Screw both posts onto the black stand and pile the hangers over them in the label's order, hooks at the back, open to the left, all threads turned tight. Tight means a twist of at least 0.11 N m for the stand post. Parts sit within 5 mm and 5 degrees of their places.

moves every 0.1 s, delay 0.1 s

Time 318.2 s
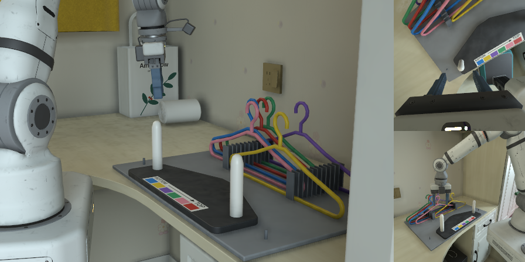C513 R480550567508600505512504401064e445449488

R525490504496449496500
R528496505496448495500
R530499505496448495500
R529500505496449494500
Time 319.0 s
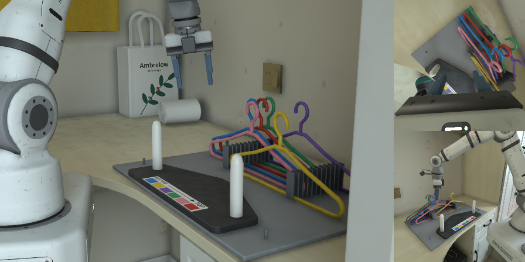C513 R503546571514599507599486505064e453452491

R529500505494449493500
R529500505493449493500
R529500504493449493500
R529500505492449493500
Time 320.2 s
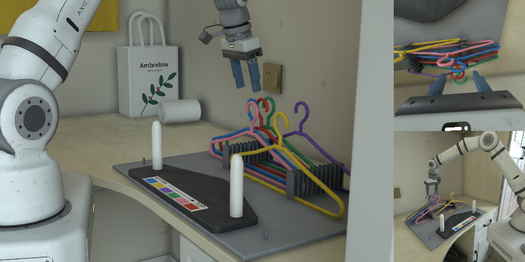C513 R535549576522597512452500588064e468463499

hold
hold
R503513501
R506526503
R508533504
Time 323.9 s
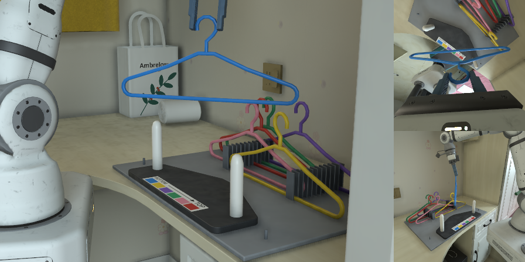C513 R506512532490596476593501463049e453447476

R481510487494539505500
R484513491494536505500
R486516493495532504500
R490521495497520503500
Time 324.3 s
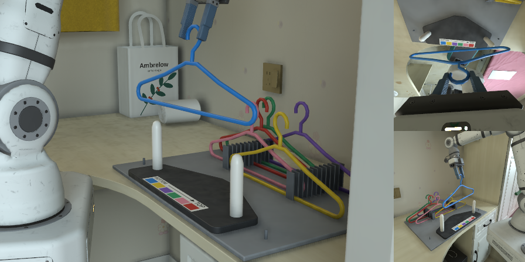C513 R499517527471593479559500419049e453446473

R495524497
R499517500500501500500
R500506500
hold
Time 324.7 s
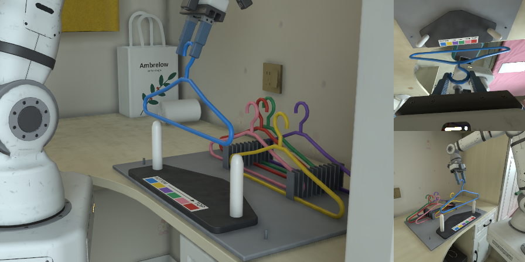C513 R497524526467593482548500413049e453446473

hold
R500514500
R502527501
R510529505501500498500
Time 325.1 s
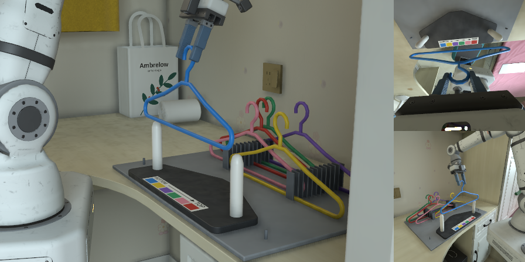C513 R497528526467593482549500413049e454446473

R520522510503500495500
R527516514504500492500
R531514517505500490500
R532516518505500489500
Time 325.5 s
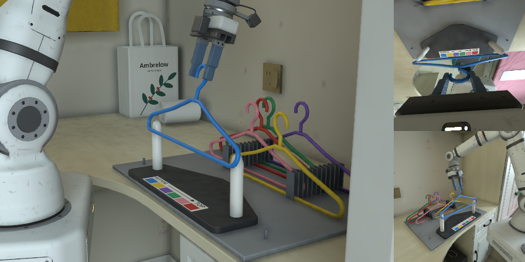C513 R506537530474596486549500413049e458448477

R530520516506500489500
R528523515506501489500
R526525514506501489500
R523528513506500489500
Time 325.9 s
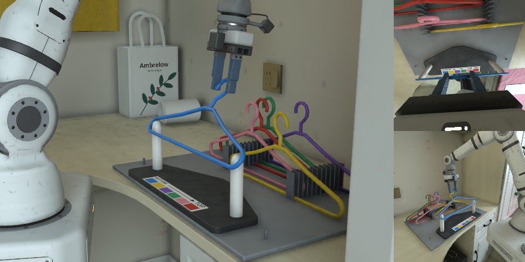C513 R518546537488599493549500413049e463451481

R520531511506500489500
R517534509506500489500
R514538507505500489500
R511544505505500488500
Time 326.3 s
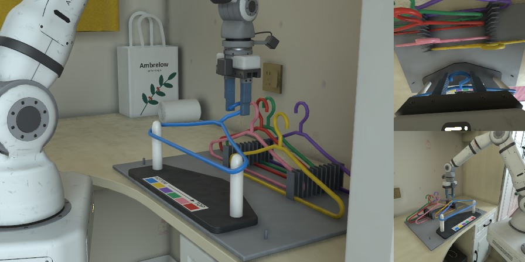C513 R526560542503600502549501413049e466454484

R507549503506500488500
R506550503506500489500
R506549503505500490500
R505546503504500492500
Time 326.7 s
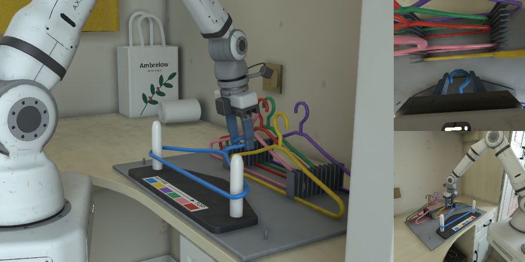C513 R529580543518598510549500413049e470458489

R504541502504500494500
R503533501502500496500
R502525500
R501513500
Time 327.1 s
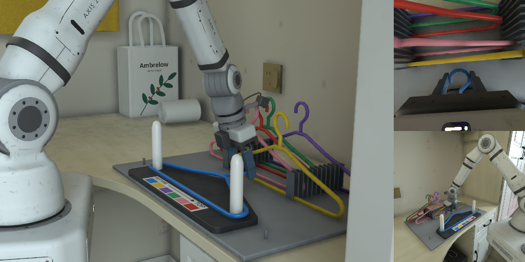C513 R531597544525596514549500413049e476465496

R500504500
hold
hold
R501499500500500500515
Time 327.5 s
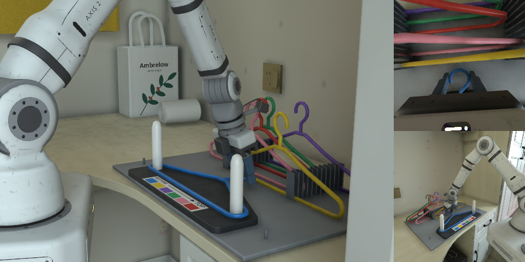C513 R531599544525596514549500413049e478467498

hold
hold
hold
R499498500
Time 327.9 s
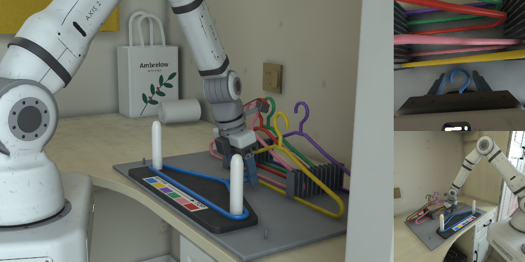C513 R531599544525596514549500413064e478467497

R499485500
R499469500
R499451499
R499439500
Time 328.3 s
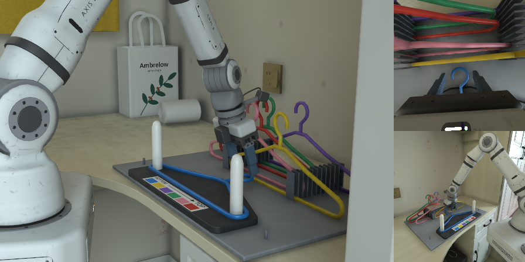C513 R531590544525596514549500413064e475464495

R499431500
R499431499499498499500
R501437497497487497500
R503446496493474496500
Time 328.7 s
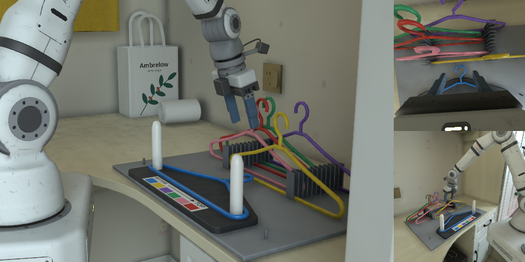C513 R530562544526595514551499414064e464452483

R506463494490462493500
R508480491488454491500
R509491490487451491500
R509495490486451490500
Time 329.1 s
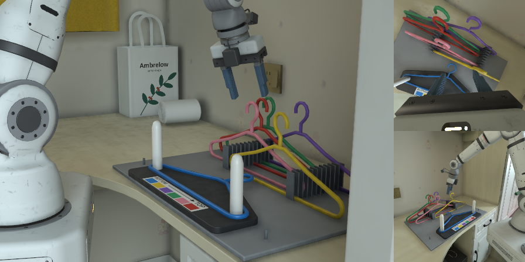C513 R533548541528595516588481457064e458448476

R509497491486451490500
R508499490486451490500
R509500490486451489500
R509500490485451489500
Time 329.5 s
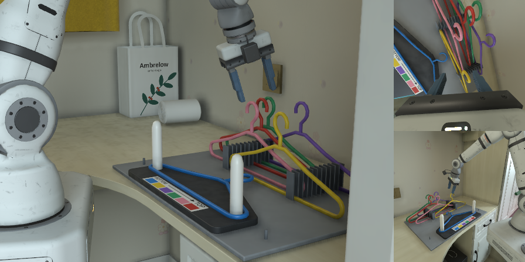C513 R536547537530594517589466529064e458447473

R509500490484452489500
R509500490484452489500
R508500490484452489500
R508500490484452488500
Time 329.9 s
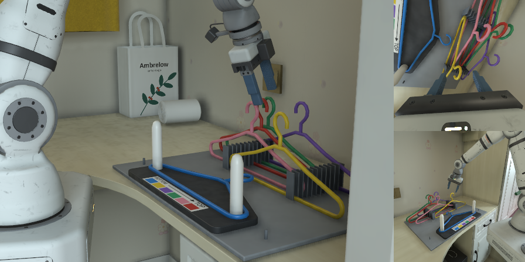C513 R540547533533593518541468585064e458447472

R509501490484452488500
R508503490483453488500
R506506493485459490500
R503509497488467492500
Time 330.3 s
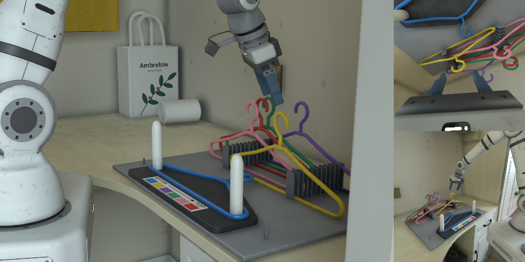C513 R544548529536591520473490596064e458446470

R501507499493481495500
R500503500
hold
R500500500500500500500
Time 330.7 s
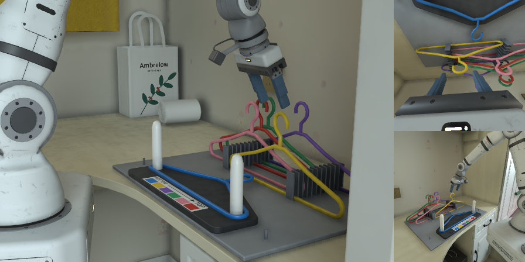C513 R544550528537591521451500587064e459447470

hold
hold
R505512503
R511524506
R514530507
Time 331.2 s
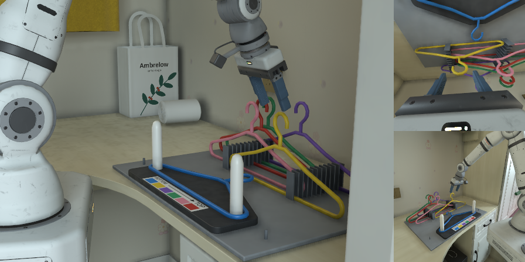C513 R546553529537591521451500587064e461447471

R511527506500500500460
R506516503500500500460
R502506501500500500460
R500499500500500500460
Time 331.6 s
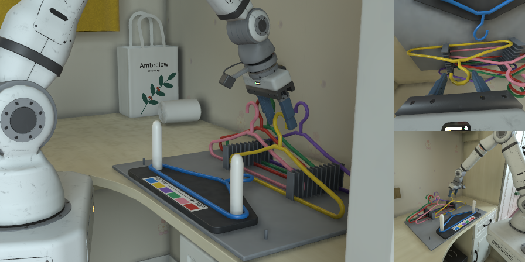C513 R550563531536591520451500587055e468452476

R499499500500500500460
R500499500500500499490
R500497500500500499490
R499486501500500500490
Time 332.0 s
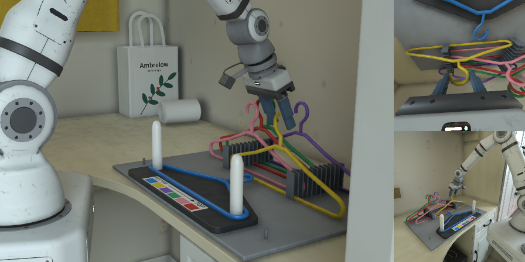C513 R550562531537591520451500587049e468452476

R499472503
R498456504
R497444504
R497438505
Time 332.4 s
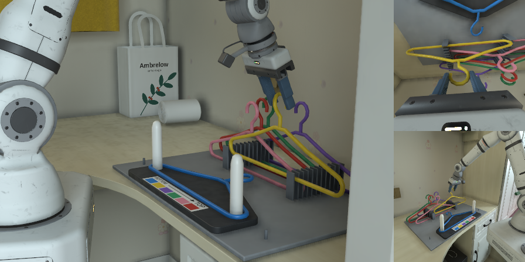C513 R549549532537591520451500587049e464449474

R498437505
R498437506
R496439505500501500500
R491447503500506500500
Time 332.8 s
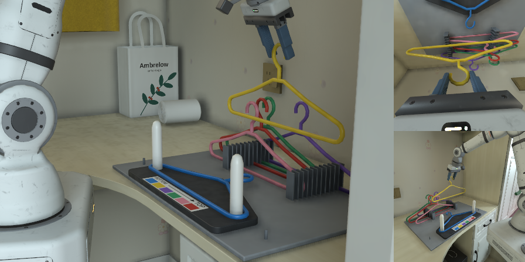C513 R548522534537591520451500587049e456445468

R484458499501514500500
R473475495500527499500
R465491493500538499500
R469500495500545499500
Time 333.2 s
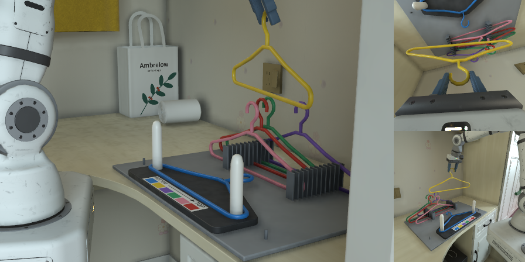C513 R539507533542590509478500598049e448443465

R478502498501548500500
R484503501501550500500
R483503502500550500500
R481503501500550500500
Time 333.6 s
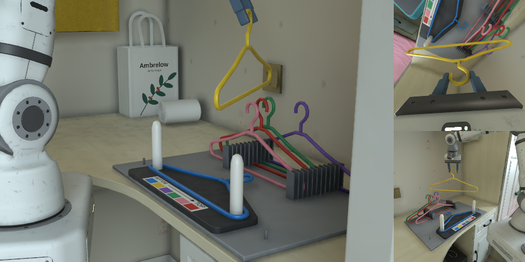C513 R529508532539590482546498589049e448444470

R479503500501550500500
R476503498502550500500
R472503497501549500500
R471503496501549500500
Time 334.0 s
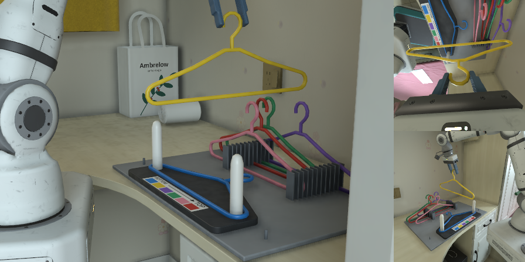C513 R520509532517591462593497536049e453448480

R471504495501549500500
R471505493502548500500
R471506492502547500500
R469507489502544500500
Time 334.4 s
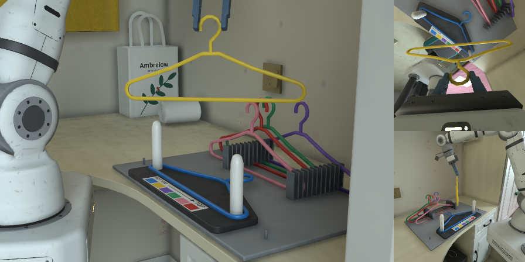C513 R508511530489592462594497467049e456449481

R467510487502541501500
R468512485502538500500
R472515486501535500500
R482521491501522501500
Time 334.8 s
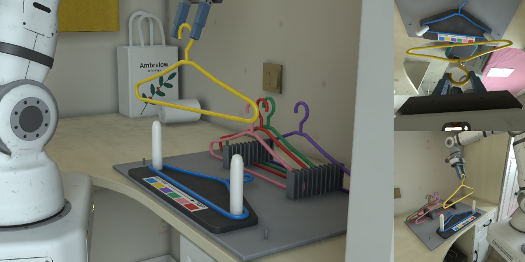C513 R494516524471593477560499420049e451445472

R492525496
R499518500500501500500
R500507500
hold
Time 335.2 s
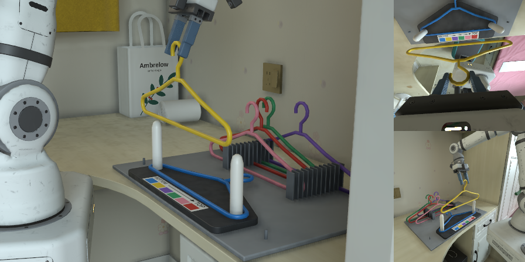C513 R491524522467593482548500413049e449444468

hold
R501513501
R504525502
R512527506501500498500
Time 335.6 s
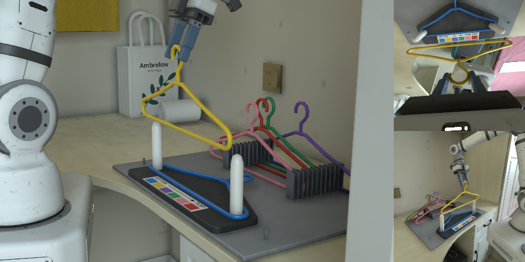C513 R491528522467593482549500413049e449444469

R520520510502500495500
R527512514503500493500
R531509517504500492500
R532510518505500491500
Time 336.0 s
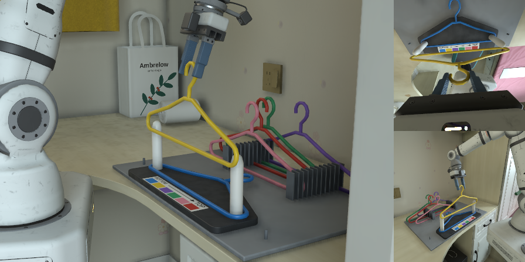C513 R500535527473595485549500413049e454446474

R531513517505500491500
R530516516505500491500
R529519515505500491500
R526522514505500490500
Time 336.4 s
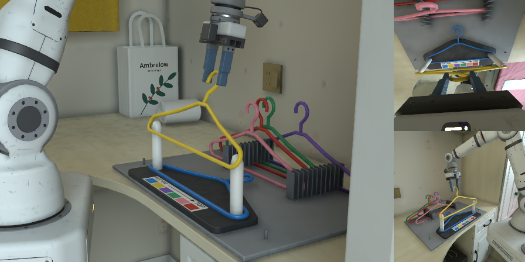C513 R513541534485598491549500413049e460449478

R524524513505500490500
R522527512505500491500
R520530510505500491500
R517533509505500490500
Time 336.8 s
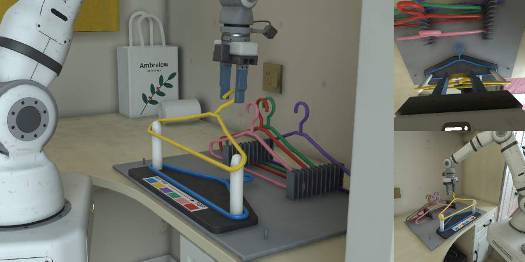C513 R523552540497600498549500413049e464452482

R513536507505500490500
R510542505506500489500
R507548503506500488500
R506548503506501488500
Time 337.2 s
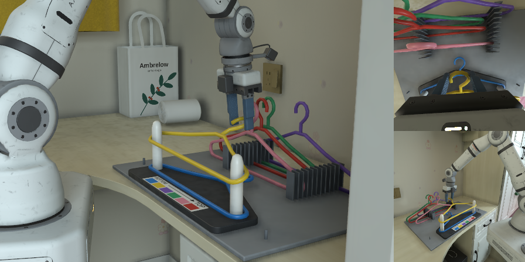C513 R528569543511599507549500413049e468455486

R506546503505501490500
R505543503504500493500
R504539502503500494500
R503531502
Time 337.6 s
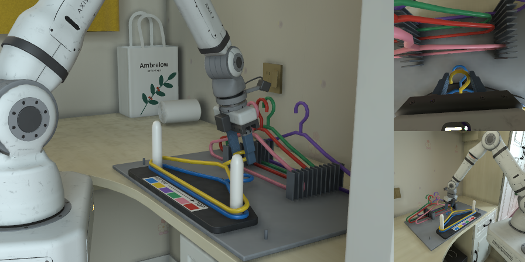C513 R530588544523596513549500413049e473461492

R501524500
R501513500
hold
hold
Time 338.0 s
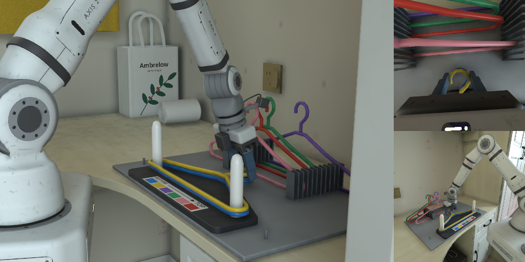C513 R531596544525596514549500413049e477466496

R500501500500500500515
hold
hold
hold
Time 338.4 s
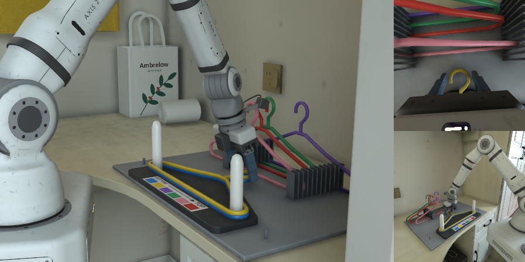C513 R531597545525596514549500413064e477466497

R500497499
R500485499
R500470500
R499452500
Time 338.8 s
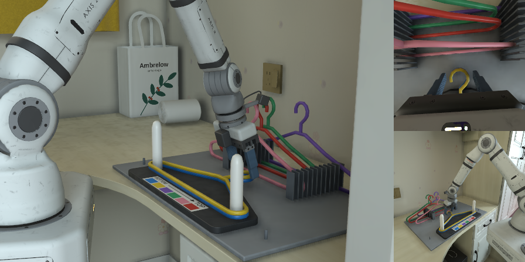C513 R531593544525596514549500413064e476465496

R499440500
R499433499
R500433500
R506435504500500500500
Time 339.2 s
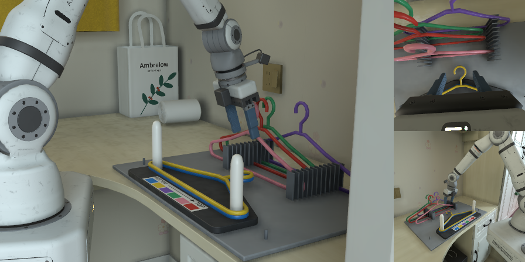C513 R531567544526596514549500413064e466454486

R515441509500500499500
R534461519501500498500
R550484529
R559499535501500499500
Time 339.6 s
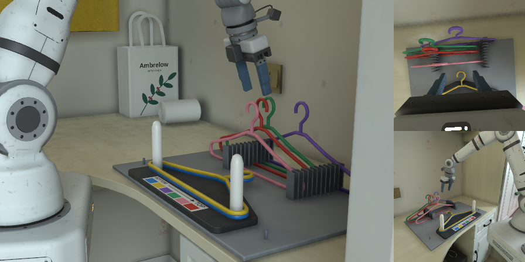C513 R540546550527595515549500413064e462451481

R557503534501500498500
R544507525501500497500
R529511516
R514509508
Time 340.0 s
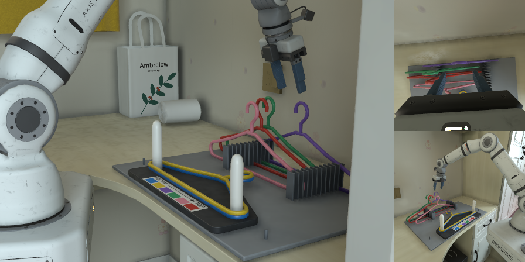C513 R561548562529594516549500413064e477463492

R505503503501500499500
R500500500
hold
R500502500
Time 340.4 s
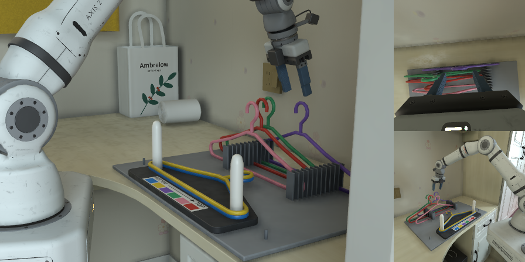C513 R563550563530594517549500413064e480466494

R504513502
R508525503
R510531504
R509528504500500500460
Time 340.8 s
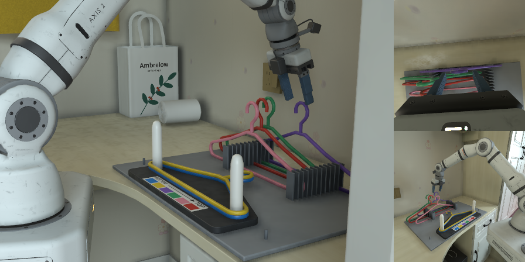C513 R565557564530594517549500413064e482469496

R505517503500500500460
R502506501500500500460
hold
R500499500500500500460
